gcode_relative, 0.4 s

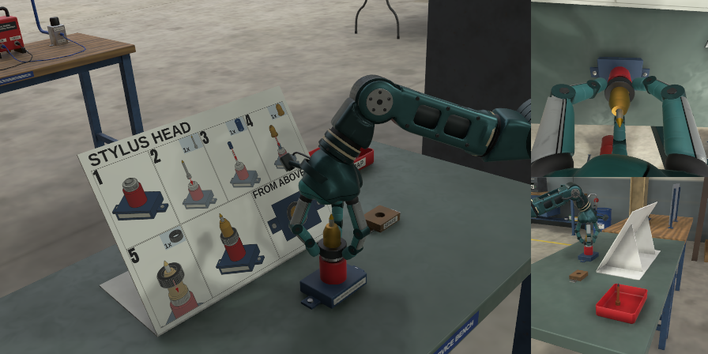R 474 402 947, 0 1 -100, -49 -87 0, 44, tips 0 -30 152, 26 15 153, -26 15 152. Camera -39 997 1448, 67 -60 -43, -69 -72 -8

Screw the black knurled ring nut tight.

G91 G1 X-0.2 Y0.0 Z-1.0 A-0.1 B0.0 C45.9 S48.6
M100 (thumb) 0.0 1.9 0.1
M100 (index) 2.4 1.0 -0.5
M100 (middle) 3.6 -1.6 0.0
